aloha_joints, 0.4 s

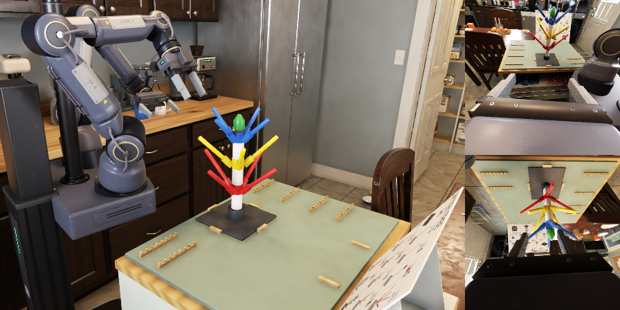R joints 27 -36 41 117 -35 88 81, 230 -302 388, 16 -59 -79, 96 26 0, 60. L joints -46 21 -56 128 70 76 -142, 332 33 256, 0 -94 -34, -100 0 0, 110. Torso joints 585. Base. Camera -404 -1168 580, 64 70 -33, 74 -67 2
[-0.798, 0.359, -0.971, 2.237, 1.217, 1.331, -2.471, 1.00, 0.477, -0.623, 0.712, 2.049, -0.603, 1.541, 1.417, 0.54, 0.585, 0.000, 0.000, 0.000]

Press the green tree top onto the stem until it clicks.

done
